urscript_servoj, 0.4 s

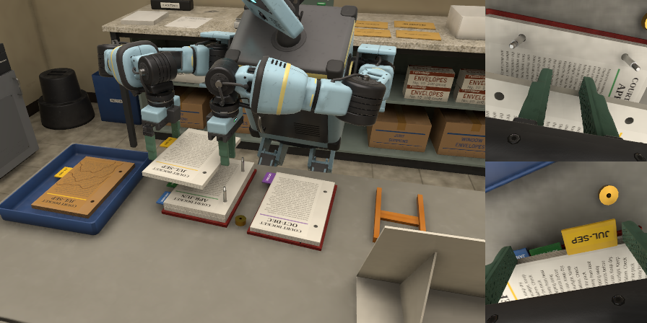R joints 134 47 -85 108 100 -102 -28, 489 -232 113, -1 -4 -100, -100 1 1, 109. L joints 133 2 -84 81 98 -100 -10, 488 -53 111, 0 3 -100, 100 0 0, 30. Torso joints 319. Base. Camera 1272 279 632, -79 -30 -53, -35 94 -1
servoj([2.3346, 0.8236, -1.4827, 1.8780, 1.7524, -1.7825, -0.4830]) # right
rq_move(3) # right
servoj([2.3140, 0.0403, -1.4605, 1.4171, 1.7191, -1.7378, -0.1791]) # left
rq_move(187) # left
set_torso([0.319])
set_base([0.000, 0.000, 0.0000])

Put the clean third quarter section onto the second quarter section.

servoj([2.3264, 0.7703, -1.4693, 1.8511, 1.7647, -1.7604, -0.4799]) # right
servoj([2.3111, 0.0785, -1.4481, 1.4577, 1.7190, -1.7261, -0.1468]) # left
